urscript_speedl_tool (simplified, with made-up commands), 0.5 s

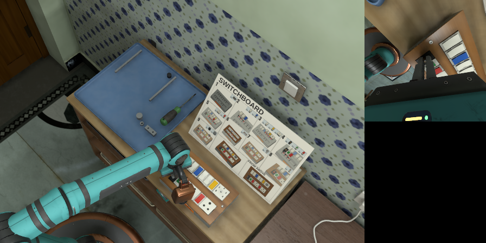R -24 1433 551, 0 100 0, 93 0 37, 7. Camera 1500, 0 88 47, 100 0 0

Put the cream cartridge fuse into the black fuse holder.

speedl(in_tool([0.000, 0.001, -0.038, 0.00, 0.00, 0.00]), a=5)
rq_move(225)
